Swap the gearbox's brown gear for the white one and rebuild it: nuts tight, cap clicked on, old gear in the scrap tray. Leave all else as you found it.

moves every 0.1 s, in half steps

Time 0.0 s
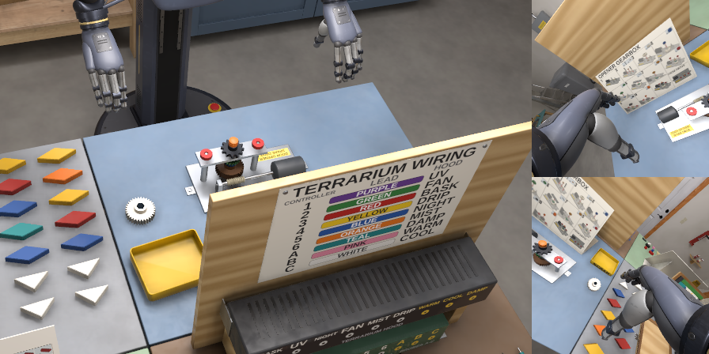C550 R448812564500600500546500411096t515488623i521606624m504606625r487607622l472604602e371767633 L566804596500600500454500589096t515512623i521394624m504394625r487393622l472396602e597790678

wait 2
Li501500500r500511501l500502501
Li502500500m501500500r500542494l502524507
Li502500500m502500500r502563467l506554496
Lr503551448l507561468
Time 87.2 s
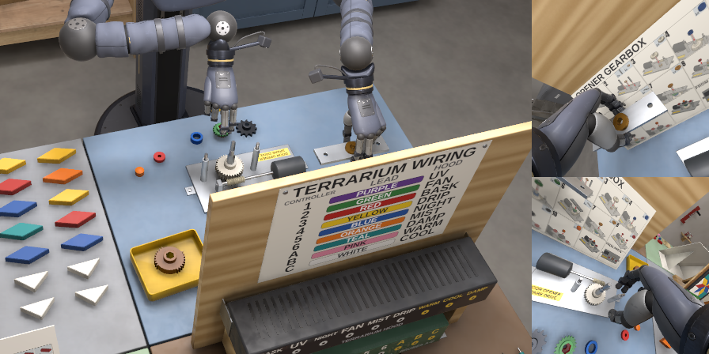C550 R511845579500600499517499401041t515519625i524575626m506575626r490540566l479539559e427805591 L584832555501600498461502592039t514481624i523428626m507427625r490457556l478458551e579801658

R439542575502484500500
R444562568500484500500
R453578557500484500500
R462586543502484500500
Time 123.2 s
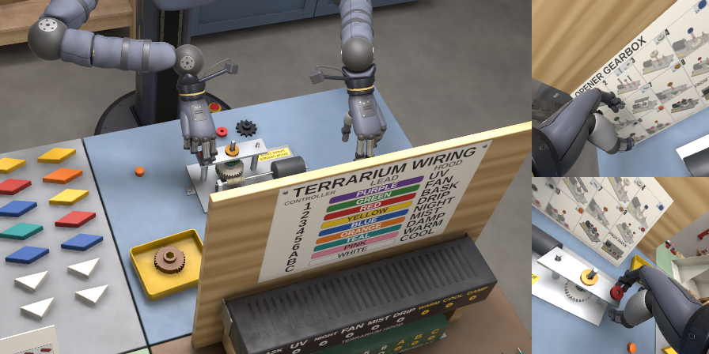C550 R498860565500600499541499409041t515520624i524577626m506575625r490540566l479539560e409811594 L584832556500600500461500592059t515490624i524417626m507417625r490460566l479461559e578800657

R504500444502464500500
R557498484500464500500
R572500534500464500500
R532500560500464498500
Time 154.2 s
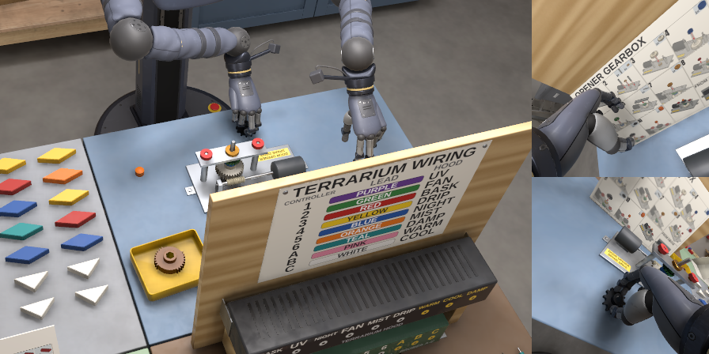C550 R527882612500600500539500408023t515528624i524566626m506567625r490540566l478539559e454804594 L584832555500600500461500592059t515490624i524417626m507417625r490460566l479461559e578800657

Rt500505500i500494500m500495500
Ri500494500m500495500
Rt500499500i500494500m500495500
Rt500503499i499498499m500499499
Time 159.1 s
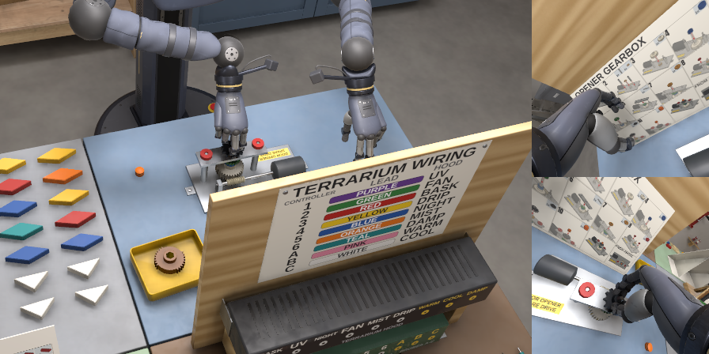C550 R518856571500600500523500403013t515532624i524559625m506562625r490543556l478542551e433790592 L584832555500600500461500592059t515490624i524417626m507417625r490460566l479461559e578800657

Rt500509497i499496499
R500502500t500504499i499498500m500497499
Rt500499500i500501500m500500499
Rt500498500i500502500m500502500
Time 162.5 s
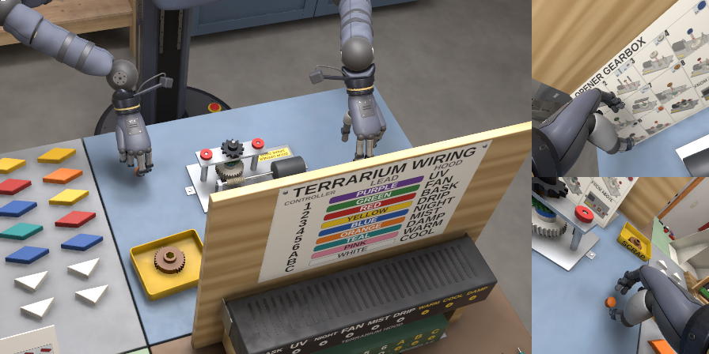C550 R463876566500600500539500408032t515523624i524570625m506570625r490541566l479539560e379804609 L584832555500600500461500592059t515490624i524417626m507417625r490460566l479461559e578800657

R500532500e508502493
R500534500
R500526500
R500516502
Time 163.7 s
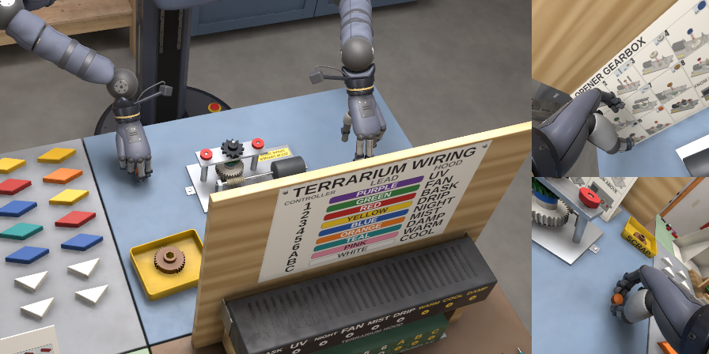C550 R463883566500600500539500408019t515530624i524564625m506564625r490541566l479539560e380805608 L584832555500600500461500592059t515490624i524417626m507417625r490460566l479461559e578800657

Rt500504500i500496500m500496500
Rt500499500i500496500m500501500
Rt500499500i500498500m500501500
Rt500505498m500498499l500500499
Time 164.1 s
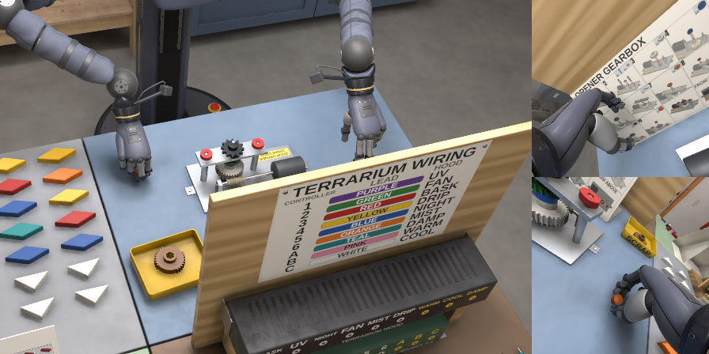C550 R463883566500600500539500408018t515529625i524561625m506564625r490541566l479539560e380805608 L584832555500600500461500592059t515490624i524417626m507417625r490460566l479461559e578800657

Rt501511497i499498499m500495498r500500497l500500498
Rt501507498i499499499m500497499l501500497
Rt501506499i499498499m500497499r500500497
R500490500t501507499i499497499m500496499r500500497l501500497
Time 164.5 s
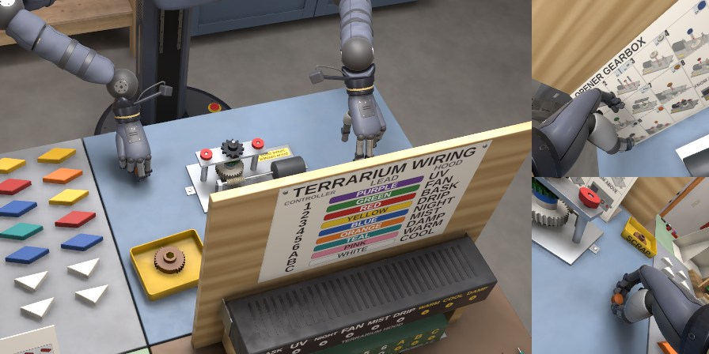C550 R463883566500600500539500408016t515531624i523562625m506563625r490540563l479539557e380805608 L584832555500600500461500592059t515490624i524417626m507417625r490460566l479461559e578800657

R502474500
R512446501i500496499r500500497l500500498
R526422502r500500497l500500498
R548416506t500508498l500501498e526468483
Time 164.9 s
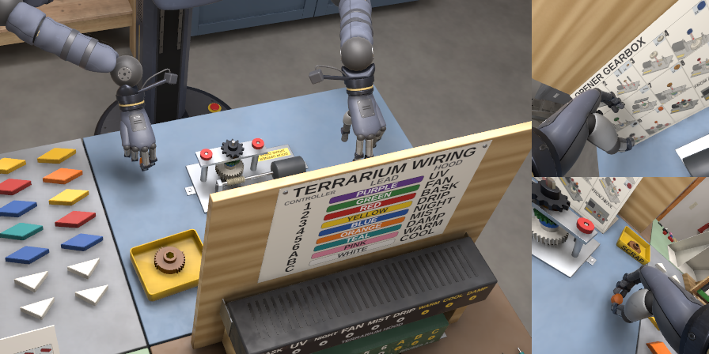C550 R467870566500600500539500408015t515532624i524561625m506563625r490540559l479539554e380802608 L584832555500600500461500592059t515490624i524417626m507417625r490460566l479461559e578800657

R566422508r500501498l500501498e545462471
R576432507r500501498e561462464
R585438506l500501499e572462463
R590446510e580466464
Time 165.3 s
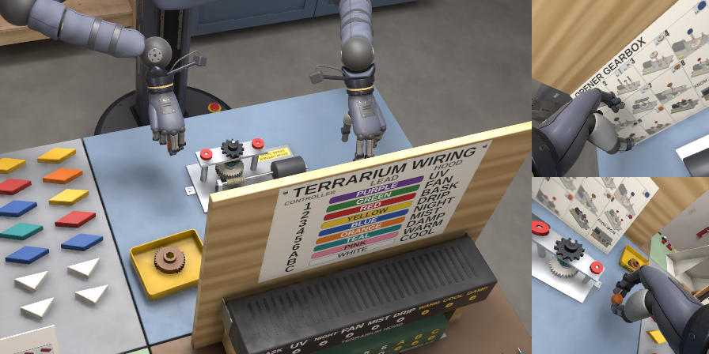C550 R484856568500600500539500408015t515532624i524561625m506563625r490541557l479540552e393794601 L584832555500600500461500592059t515490624i524417626m507417625r490460566l479461559e578800657

R594452510r499501499l500501499e587468468
R596458509e590468473
R596466509e595472478
R594474510
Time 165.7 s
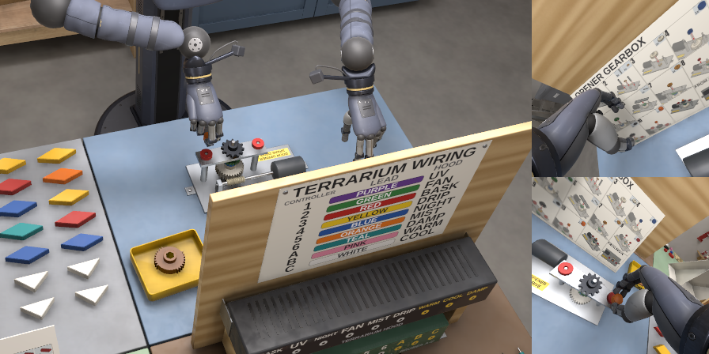C550 R502848569500600500539500408015t515532624i524561625m506563625r490542557l478541551e412787595 L584832555500600500461500592059t515490624i524417626m507417625r490460566l479461559e578800657

R586484509
R564500506
R540514505
R518512502m500495498r500501499
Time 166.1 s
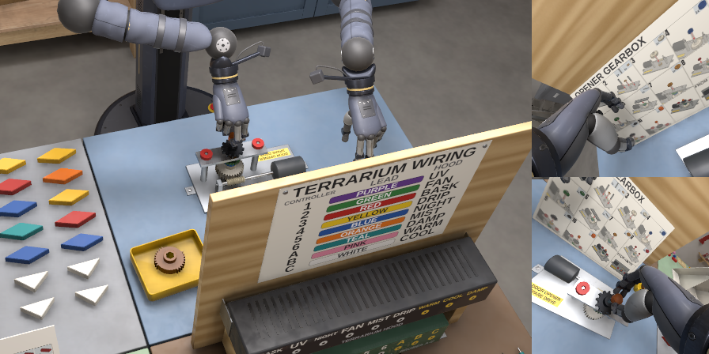C550 R517848571500600500539500408015t515532624i524561625m506563625r490542557l478541551e427787593 L584832555500600500461500592059t515490624i524417626m507417625r490460566l479461559e578800657

hold
R500500500
hold
Rt501511497i499496499m499494498
R500504502t502518494i498492497m499491496r500500501
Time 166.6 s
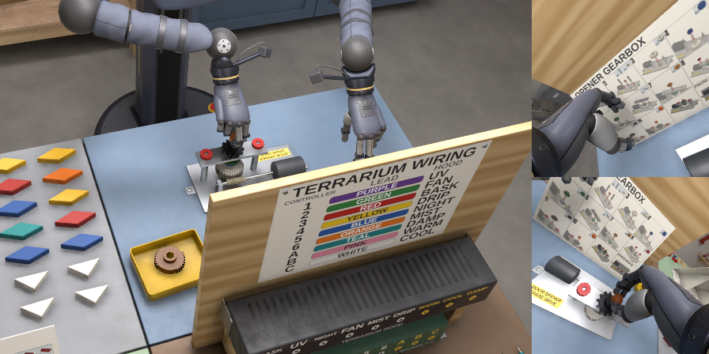C550 R518848571500600500539500408015t515532624i524561625m506563625r490543556l478541551e427787593 L584832555500600500461500592059t515490624i524417626m507417625r490460566l479461559e578800657

R498510502t502521493i498491497m499489496
R498516502t502522492i498489496m500488495r500501500
R500520502t502521492l500501500
R500520500e504504499
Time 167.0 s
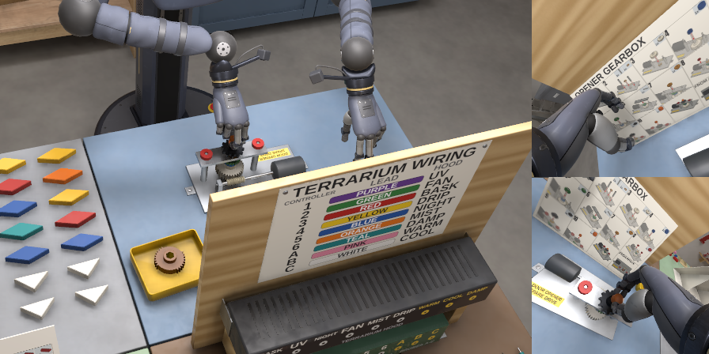C550 R517851571500600500539500408013t515533624i523561625m506562625r490543557l478541551e427789593 L584832555500600500461500592059t515490624i524417626m507417625r490460566l479461559e578800657

R500518500e500500500
R498516500t502523492
R498518500t502525491i498489497m499488495
R498518500
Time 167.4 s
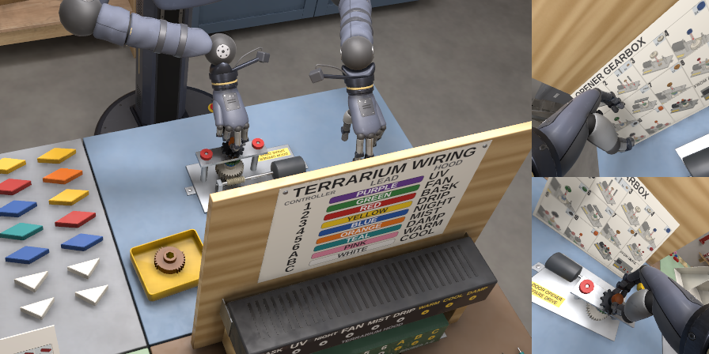C550 R518853571501600499539499408013t515533624i524560625m506562625r490543556l478542551e428789593 L584832556500600500461500592059t515490624i524417626m507417625r490460566l479461559e578800657

hold
hold
R498506498
R498498500
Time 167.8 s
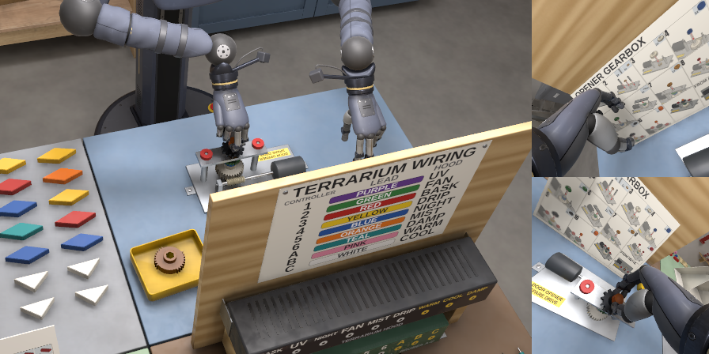C550 R518853571500600500539500408013t515533624i523560625m506561625r490543556l478542551e428789593 L584832556500600500461500592059t515490624i524417626m507417625r490460566l479461559e578800657

R498494500
R498492498
R498492498
R498492500
hold
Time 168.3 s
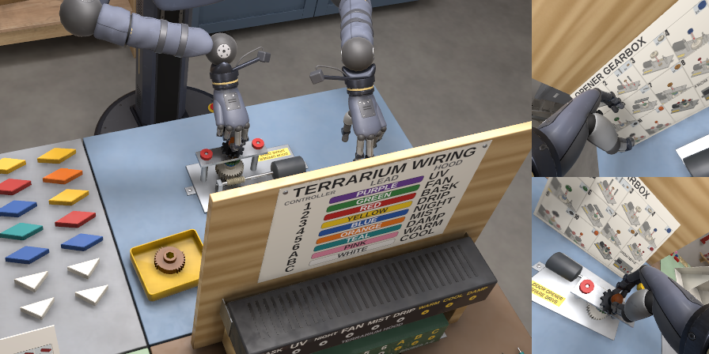C550 R518852571500600500539500408013t515533624i523560625m506562625r490543556l478542551e428789593 L584832555500600500461500592059t515490624i524417626m507417625r490460566l479461559e578800657

hold
Rt500513496i499494498m500494498
Rt500501500i500499500m500499500
Rt500499500i500502500m500501500
Rt500498500i500503500m500503500
Rt500497499i500504499m500504499
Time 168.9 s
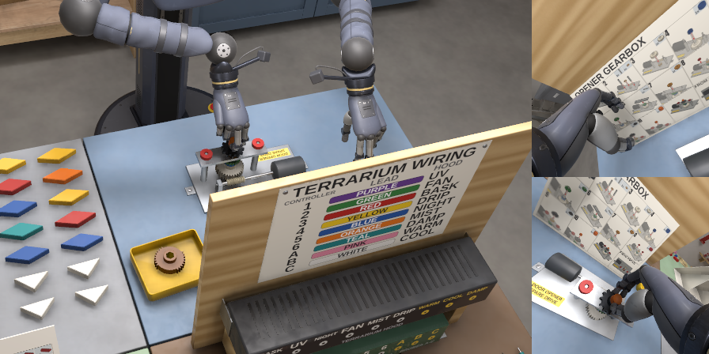C550 R518852571500600500539500408017t516530625i524562626m506563626r490543556l478542551e428788593 L584832555500600500461500592059t515490624i524417626m507417625r490460566l479461559e578800657

Rt500492500i500508500m500508500r500499502l500499501
R500500500t500485500i500515500m500515500r500498506l501498505
Rt500485500i500514500r500499504l500499503
Rr500497504l501498504
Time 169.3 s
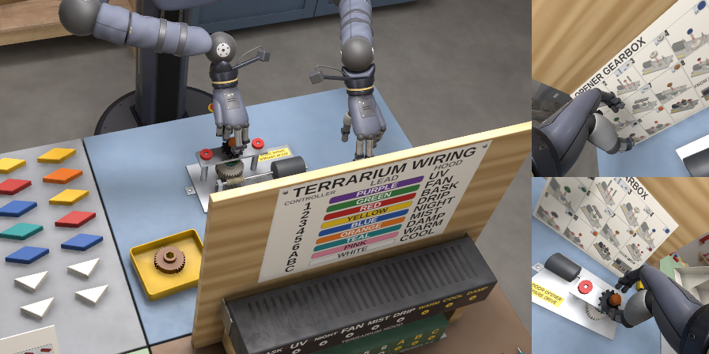C550 R517851571500600500539500408040t515520625i524574626m506575625r490542560l478540554e427788593 L584832555500600500461500592059t515490624i524417626m507417625r490460566l479461559e578800657

Rt500496500r500498504l501498503
Rm501501500r500499505l501499504
Rl500500502
R500488500l500500501
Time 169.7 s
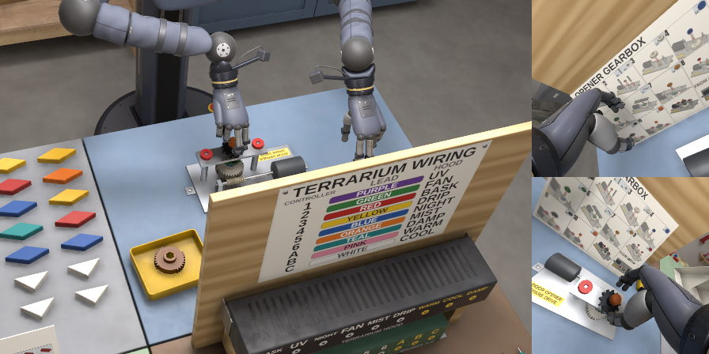C550 R517851571500600500539500408052t515513625i524580625m506580625r490540566l479539559e427788593 L584832555500600500461500592059t515490624i524417626m507417625r490460566l479461559e578800657

R500466500l500500501
R491452502
R474450509
R448452515e446474513
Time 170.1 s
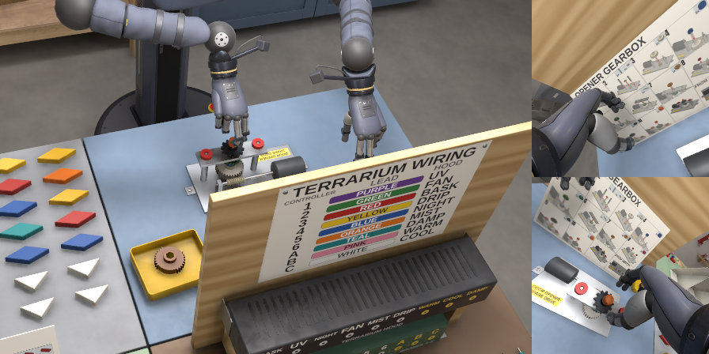C550 R515843572500600500539500408052t515513625i524580625m507580625r490540566l478539559e424785594 L584832555500600500461500592059t515490624i524417626m507417625r490460566l479461559e578800657

R424456520e422478518
R407460523e409488523
R403466524e402498528
R404472526e405504532
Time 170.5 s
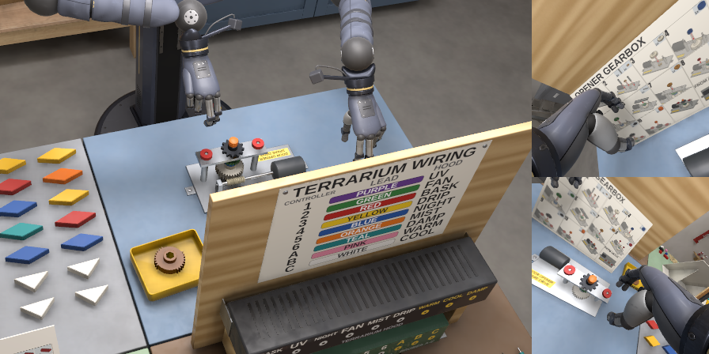C550 R497834576501600500539499408052t515513625i524580625m507580625r490540566l478539559e405782599 L584832555500600500461500592059t515490624i524417626m507417625r490460566l479461559e578800657

R410476525e410510536
R424482520e425512535
R441488516
R463492510
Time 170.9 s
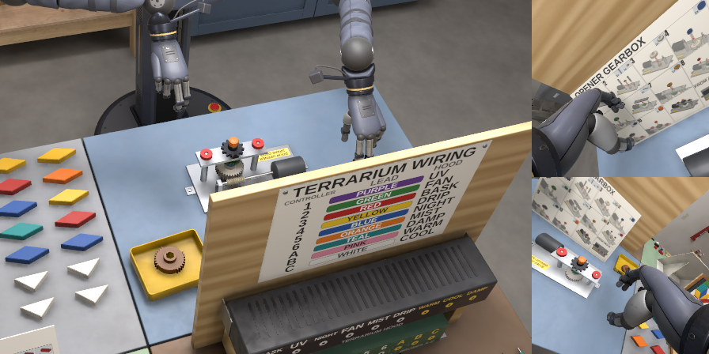C550 R480830581501600500539499408052t515513625i524580625m507580625r490540566l478539559e389784606 L584832555500600500461500592059t515490624i524417626m507417625r490460566l479461559e578800657

R485496503
hold
hold
hold
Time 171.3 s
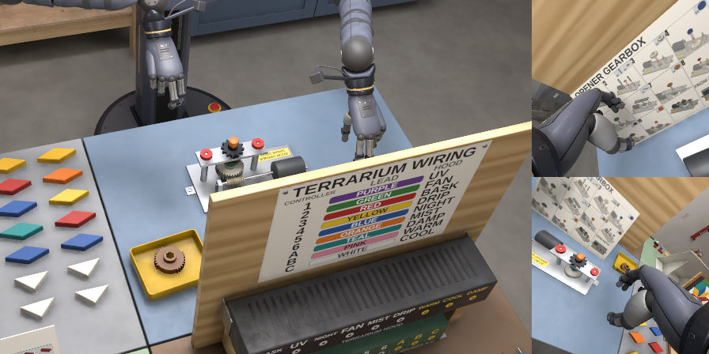C550 R478829581500600500539500408052t515513625i524580625m507580625r490540566l478539559e387785607 L584832555500600500461500592059t515490624i524417626m507417625r490460566l479461559e578800657

hold
hold
hold
hold
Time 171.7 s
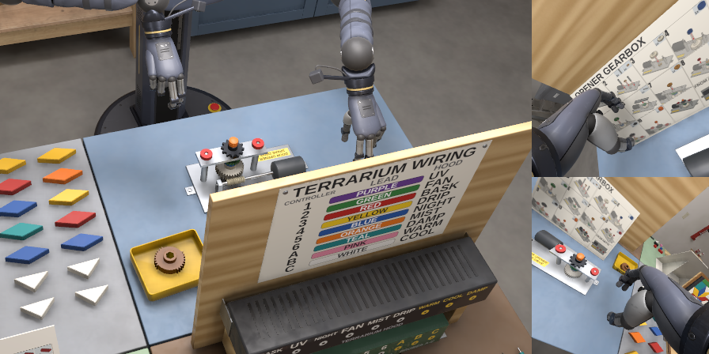C550 R478829581500600500539500408052t515513625i524580625m507580625r490540566l478539559e387785607 L584832555500600500461500592059t515490624i524417626m507417625r490460566l479461559e578800657

hold
hold
hold
hold
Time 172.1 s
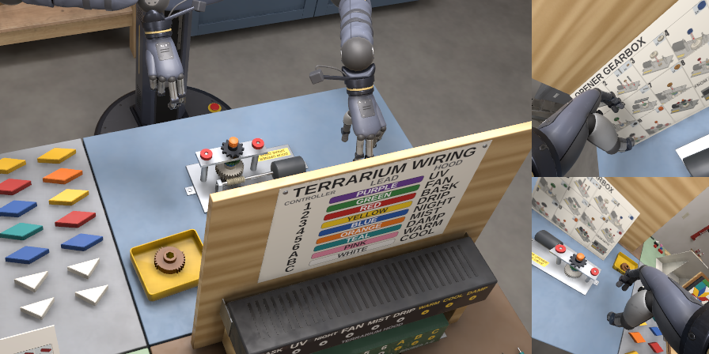C550 R478829581500600500539500408052t515513625i524580625m507580625r490540566l478539559e387785607 L584832555500600500461500592059t515490624i524417626m507417625r490460566l479461559e578800657

done
